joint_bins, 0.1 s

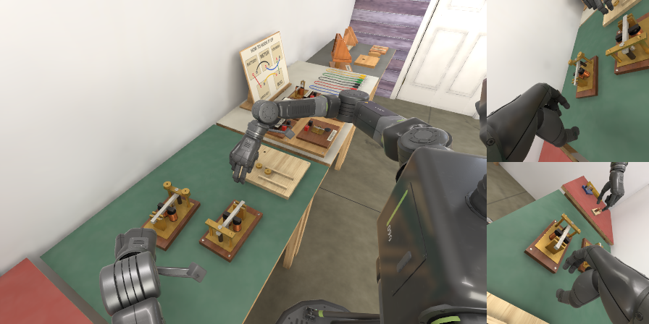R joints 67 65 -66 102 103 -63 -50, 455 -258 111, 11 -3 -99, 22 98 0, 39, tips 15 18 125, 24 73 126, 6 73 125, -10 40 66, -21 39 60. L joints 67 40 -56 96 70 -60 -21, 571 129 162, 33 2 -94, -45 88 -14, 25, tips 15 -19 124, 15 -74 125, 6 -44 75, -10 -40 66, -21 -39 60. Torso joints 317. Base. Camera 268 327 713, 23 -71 -66, -95 -32 0

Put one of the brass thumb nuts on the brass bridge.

125 133 131 119 136 121 114 98 128 129 129 128 130 129 128 130 129 128 129 129 128 128 128 128 128 128 128 128 128 128 66 128 128 128 128 128 128 128 128 128 128 128 128 128 128 128 128 128 128 128
